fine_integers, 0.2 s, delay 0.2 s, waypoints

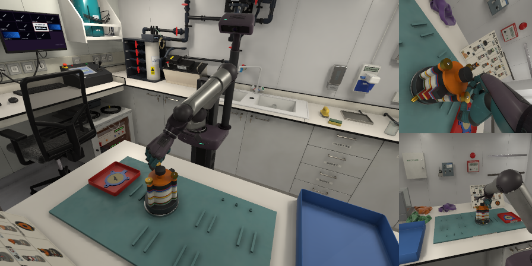R 587 74 164, 1 -35 -94, 100 3 0, 10, tips 17 29 108, 17 65 109, 7 44 74, -10 40 66, -21 38 59. Base. Camera 1087 473 661, -81 -35 -47, -43 90 6
58711,7385,16408,19954,20558,-3526,1011,1722,2936,10775,1746,6518,10931,657,4377,7408,-977,4000,6593,-2120,3848,5918,0,0,0

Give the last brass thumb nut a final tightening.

58667,7378,16314,20719,19894,-3700,0,2034,5341,9267,2360,3897,9068,659,4382,6969,-977,4038,6188,-2025,3937,5517,18,-5,1
